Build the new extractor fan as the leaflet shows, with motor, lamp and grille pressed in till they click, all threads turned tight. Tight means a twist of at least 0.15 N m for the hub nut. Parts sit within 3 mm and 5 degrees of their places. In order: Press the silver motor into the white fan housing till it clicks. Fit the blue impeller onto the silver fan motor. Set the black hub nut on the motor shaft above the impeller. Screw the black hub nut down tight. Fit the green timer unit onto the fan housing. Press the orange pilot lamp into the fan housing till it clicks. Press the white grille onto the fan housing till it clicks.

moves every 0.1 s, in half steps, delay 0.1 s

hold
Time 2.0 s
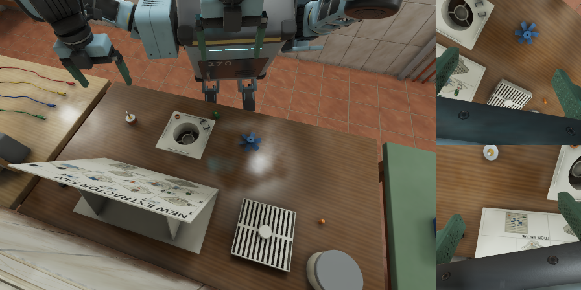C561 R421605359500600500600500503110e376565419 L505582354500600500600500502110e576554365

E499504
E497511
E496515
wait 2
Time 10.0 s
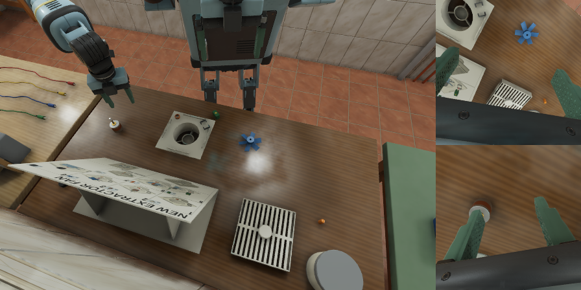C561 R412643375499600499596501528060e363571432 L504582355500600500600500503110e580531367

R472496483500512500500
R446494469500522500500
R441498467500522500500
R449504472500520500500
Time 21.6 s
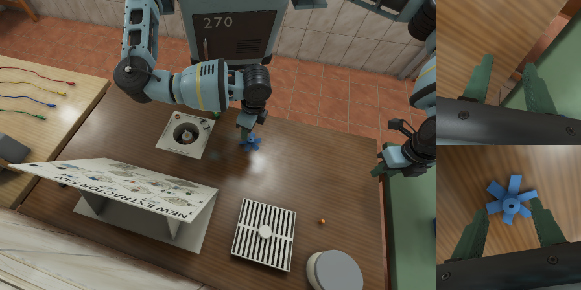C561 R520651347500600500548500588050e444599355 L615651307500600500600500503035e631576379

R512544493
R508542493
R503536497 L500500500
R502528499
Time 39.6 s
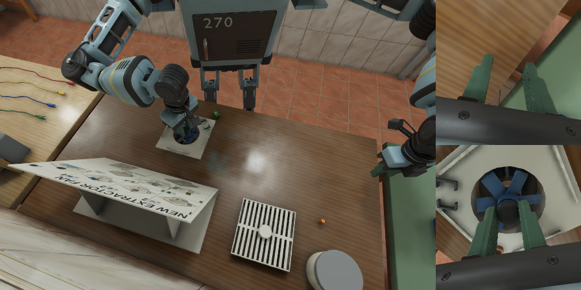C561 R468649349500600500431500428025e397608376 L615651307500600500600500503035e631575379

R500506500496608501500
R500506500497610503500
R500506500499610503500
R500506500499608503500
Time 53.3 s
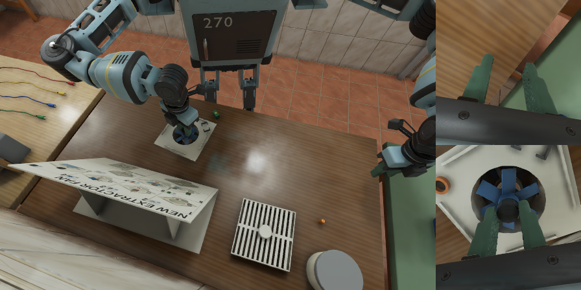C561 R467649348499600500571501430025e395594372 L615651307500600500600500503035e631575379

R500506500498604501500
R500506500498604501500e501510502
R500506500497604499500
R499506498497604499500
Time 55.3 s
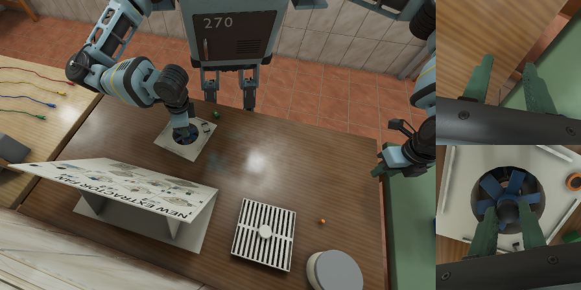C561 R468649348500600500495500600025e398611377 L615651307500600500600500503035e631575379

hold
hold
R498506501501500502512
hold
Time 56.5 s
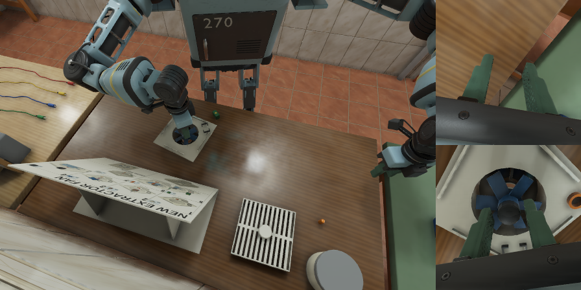C561 R467649348499600500453500588037e397609377 L615651307500600500600500503035e631575379

R499500498500404500500
R500500500500406500500
R500500500502406499500
R500500500502406499500
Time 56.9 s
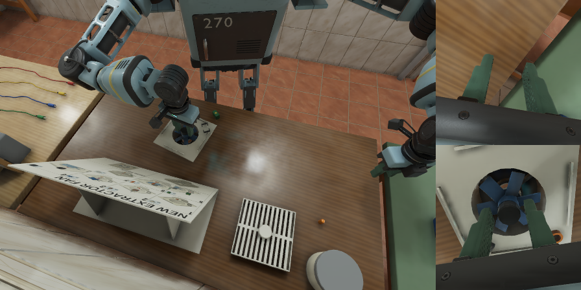C561 R467649348499600499406499535037e397605376 L615651307500600500600500503035e631575379

R500500500502406499500e494480496
R500500500502406499500
R500500500502404499500
R500502500502406499500
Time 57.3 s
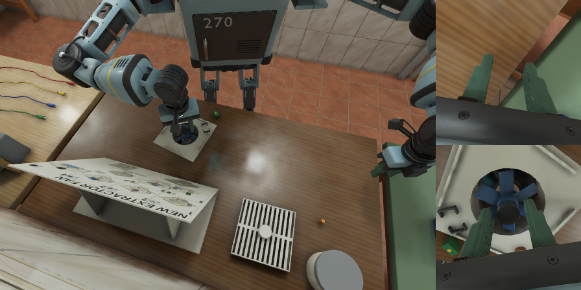C561 R467649348499600500407499464037e396602375 L615651307500600500600500503035e631575379

R500500500500424500463
R500500500500462500500
R500500500500490500500
hold
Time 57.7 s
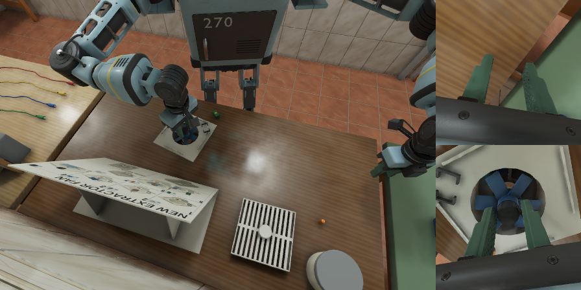C561 R467650348499600500438499422025e395600374 L615651307500600500600500503035e631575379

hold
hold
R500500500500522500500
R500504500500564500500
R500504500498596501500
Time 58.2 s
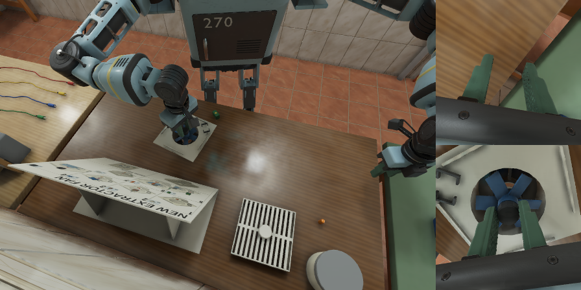C561 R467650348499600500433499426025e395600374 L615651307500600500600500503035e631575379

R500504500498606501500e501512504
R500504500498608501500
R500504500498610501500
R500506500498600501500
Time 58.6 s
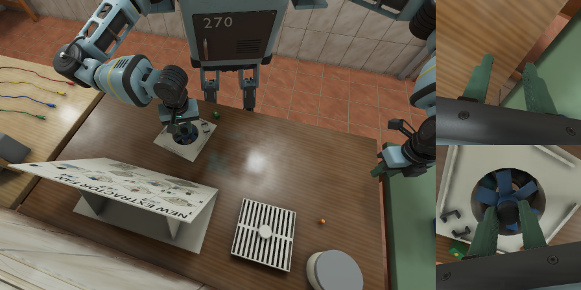C561 R467650348500600500400500493025e396603375 L615651307500600500600500503035e631575379

R501510502498578501500
R501512502498562501500
R501512502500556500500
R501514502500556500500
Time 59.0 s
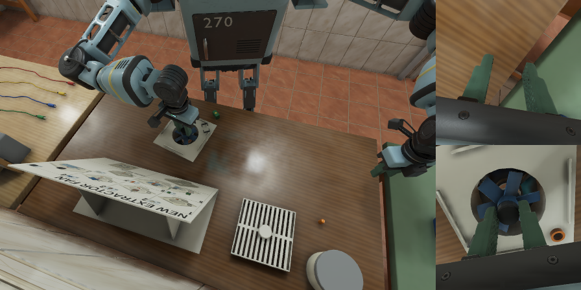C561 R467650348500600499415500553025e397606376 L615651307500600500600500503035e631575379

R501514502500556500500
R501514502500556500500e503510503
R500512500500556500500
R500512500501546502500
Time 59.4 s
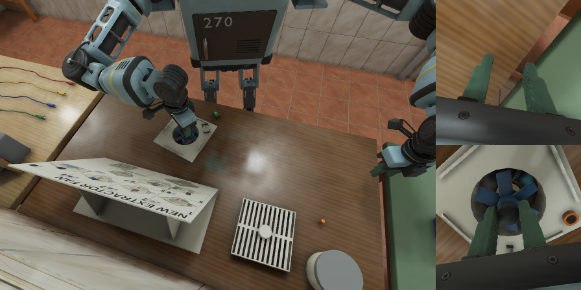C561 R467650348500600499443501582025e397608377 L615651307500600500600500503035e631575379

R498512501501524502500
hold
R499512503502502499500
hold
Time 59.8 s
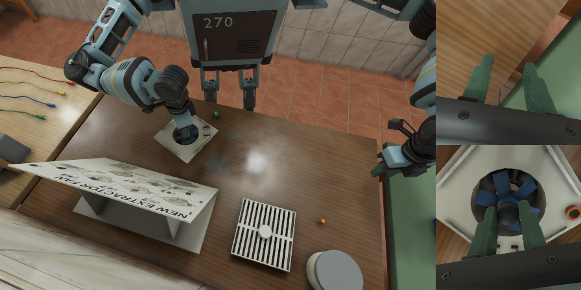C561 R467650348500600499461501592025e398609377 L615651307500600500600500503035e631575379

hold
R499506503
R499502503503500501513
hold
R500500500500500500500
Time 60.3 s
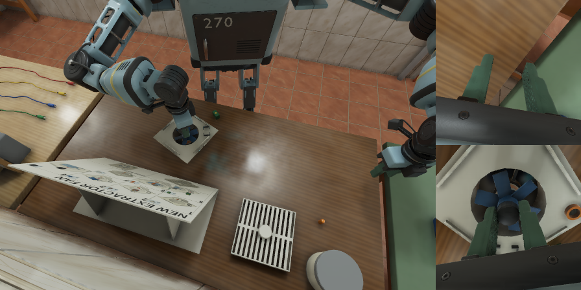C561 R467650348499600500462500592032e398609377 L615651307500600500600500503035e631575379

hold
hold
hold
R501470502500492500508e495468487
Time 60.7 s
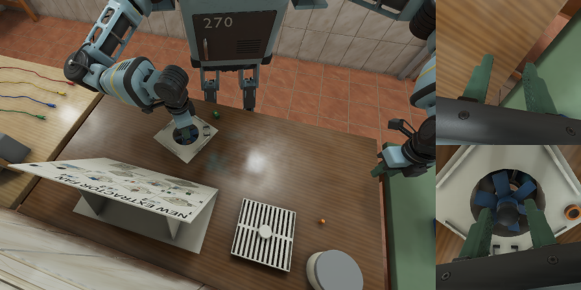C561 R467650348499600500462500592038e398609377 L615651307500600500600500503035e631575379

R503440501500482500500e490436474
R510434505500466500500e494428472
R516444513502452499500e501434474
R525452521502446499500e510452475
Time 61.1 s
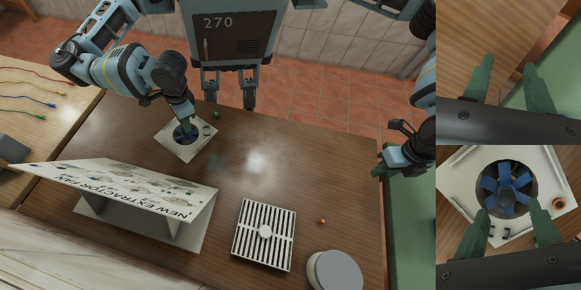C561 R469639349499600499445500583046e396599373 L615651307500600500600500503035e631575379

R534464528502444499500e518462474
R542476533500444500500e526466473
R546490536500444500500e531482475
R544502539502444499500e537498478
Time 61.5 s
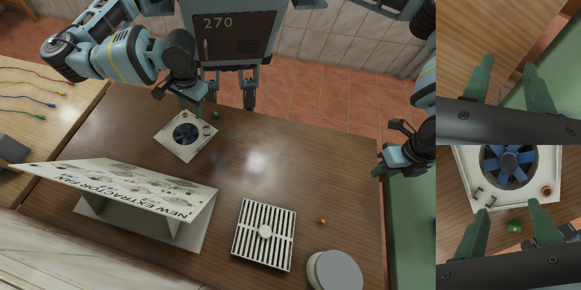C561 R476632356499600499415500553046e400589367 L615650307500600500600500503035e631575379

R544510539502444499500
R544516539500446500500
R542522538500446500500
R539530535502444499500
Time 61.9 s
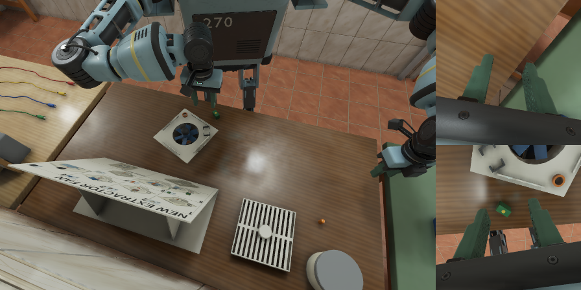C561 R486634364499600499401499513046e409590362 L615651307500600500600500503035e631575379

R536538529502444499500
R531544525500446500500
R522550519500448500500
R514552514500452500500
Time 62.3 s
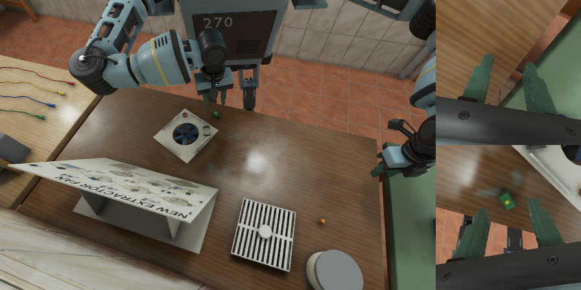C561 R493643371499600500404499470046e417595359 L615651307500600500600500503035e631575379

R507548508500460500500
R503530503499478498500
hold
hold
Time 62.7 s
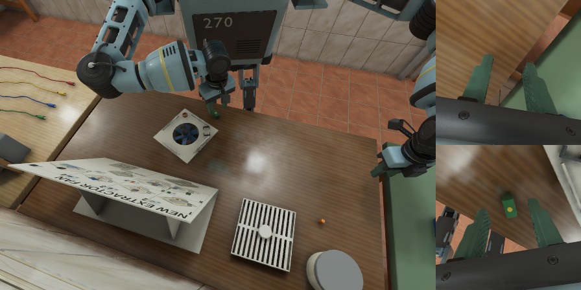C561 R494651372500600500414499448046e419599360 L615651307500600500600500503035e631575379

hold
R495516508500500500500
R490534519500498500500
R490542519
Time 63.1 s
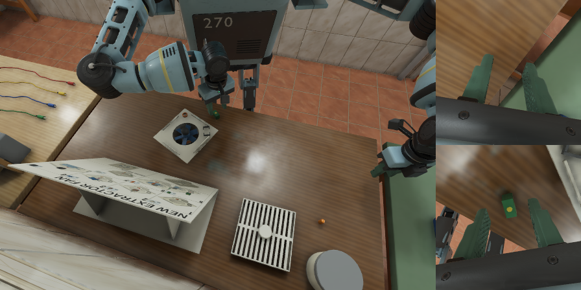C561 R494654374500600500414500448046e418600361 L615651307500600500600500503035e631575379

R492542514500498500500
R496538506
R499532503
R500518500
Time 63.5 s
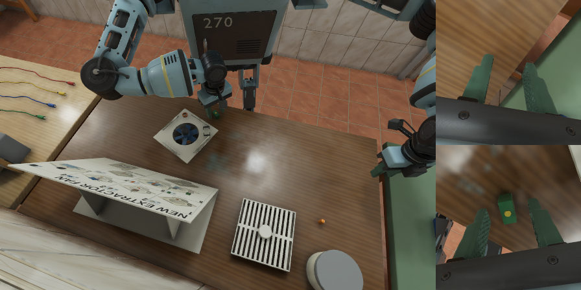C561 R492662376500600500415500447046e417605363 L615651307500600500600500503035e631575379

hold
hold
R500500500500500500460
R500500500500500500460
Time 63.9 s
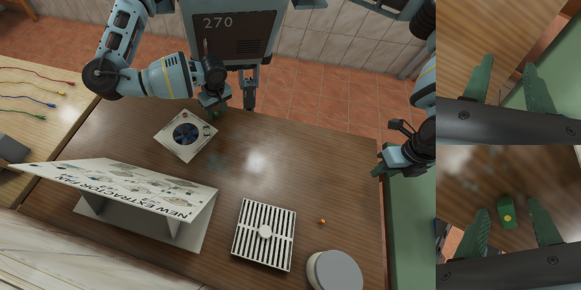C561 R492664376500600500415500447045e417606364 L615651307500600500600500503035e631575379

R500500500500500500462
hold
hold
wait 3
R498466494500508500500e500476489
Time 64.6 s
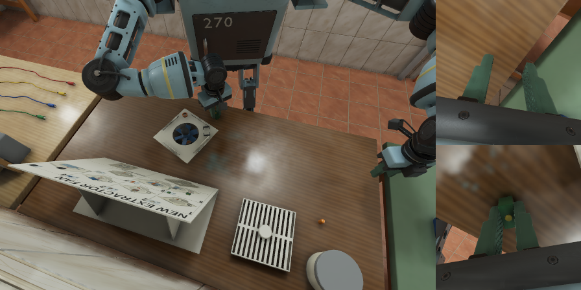C561 R492664376500600500415500447015e417606364 L615651307500600500600500503035e631575379

R496432482500518500500
R488426455500528500500
R481438432503536501500
R476452417501538502500
